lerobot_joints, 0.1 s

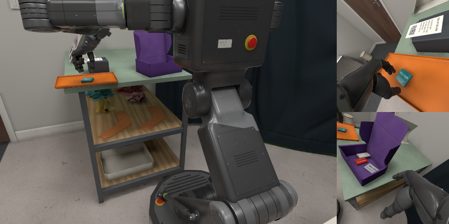R joints 94 52 -88 84 107 -58 -9, 555 -211 974, -14 15 -98, 76 65 0, 96, tips 15 -12 123, 24 104 125, 6 107 125, -10 40 66, -21 39 59. L joints 90 78 -98 116 47 -82 94, 436 444 889, -1 0 -100, -64 -77 0, 47, tips 15 -18 125, 23 -78 126, 6 -80 126, -10 -40 62, -21 -39 56. Torso joints 268. Base. Camera -611 444 1148, 83 -35 -44, -38 -93 2
{"right_j1.pos": 94.1, "right_j2.pos": 51.7, "right_j3.pos": -87.9, "right_j4.pos": 84.5, "right_j5.pos": 107.1, "right_j6.pos": -57.6, "right_j7.pos": -8.6, "right_grip.pos": 100, "right_thumb_x.pos": 15.5, "right_thumb_y.pos": -12.1, "right_thumb_z.pos": 122.9, "right_index_x.pos": 23.9, "right_index_y.pos": 104.4, "right_index_z.pos": 124.8, "right_middle_x.pos": 6.5, "right_middle_y.pos": 106.6, "right_middle_z.pos": 125.4, "right_ring_x.pos": -10.1, "right_ring_y.pos": 40.0, "right_ring_z.pos": 65.7, "right_little_x.pos": -21.0, "right_little_y.pos": 39.1, "right_little_z.pos": 59.5, "left_j1.pos": 89.9, "left_j2.pos": 78.5, "left_j3.pos": -97.7, "left_j4.pos": 116.1, "left_j5.pos": 47.1, "left_j6.pos": -81.5, "left_j7.pos": 93.9, "left_grip.pos": 49, "left_thumb_x.pos": 15.1, "left_thumb_y.pos": -17.5, "left_thumb_z.pos": 125.4, "left_index_x.pos": 22.6, "left_index_y.pos": -78.0, "left_index_z.pos": 126.3, "left_middle_x.pos": 6.1, "left_middle_y.pos": -80.3, "left_middle_z.pos": 126.1, "left_ring_x.pos": -9.7, "left_ring_y.pos": -40.0, "left_ring_z.pos": 62.2, "left_little_x.pos": -21.5, "left_little_y.pos": -39.4, "left_little_z.pos": 56.3, "t1.pos": 267.6, "forward.pos": 0.0, "left.pos": 0.0, "turn_left.pos": 0.0}

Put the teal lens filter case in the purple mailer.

{"right_j1.pos": 94.1, "right_j2.pos": 51.7, "right_j3.pos": -87.9, "right_j4.pos": 84.5, "right_j5.pos": 107.1, "right_j6.pos": -57.6, "right_j7.pos": -8.6, "right_grip.pos": 100, "right_thumb_x.pos": 15.2, "right_thumb_y.pos": -11.5, "right_thumb_z.pos": 122.9, "right_index_x.pos": 24.2, "right_index_y.pos": 105.7, "right_index_z.pos": 124.3, "right_middle_x.pos": 6.5, "right_middle_y.pos": 106.6, "right_middle_z.pos": 125.4, "right_ring_x.pos": -10.2, "right_ring_y.pos": 40.2, "right_ring_z.pos": 65.4, "right_little_x.pos": -20.6, "right_little_y.pos": 39.0, "right_little_z.pos": 59.4, "left_j1.pos": 88.8, "left_j2.pos": 83.4, "left_j3.pos": -97.2, "left_j4.pos": 115.9, "left_j5.pos": 47.6, "left_j6.pos": -66.7, "left_j7.pos": 76.1, "left_grip.pos": 64, "left_thumb_x.pos": 15.2, "left_thumb_y.pos": -8.4, "left_thumb_z.pos": 124.4, "left_index_x.pos": 23.3, "left_index_y.pos": -85.4, "left_index_z.pos": 125.3, "left_middle_x.pos": 6.1, "left_middle_y.pos": -85.2, "left_middle_z.pos": 125.3, "left_ring_x.pos": -9.7, "left_ring_y.pos": -40.1, "left_ring_z.pos": 64.1, "left_little_x.pos": -21.5, "left_little_y.pos": -39.2, "left_little_z.pos": 57.8, "t1.pos": 267.6, "forward.pos": 0.0, "left.pos": 0.0, "turn_left.pos": 0.0}
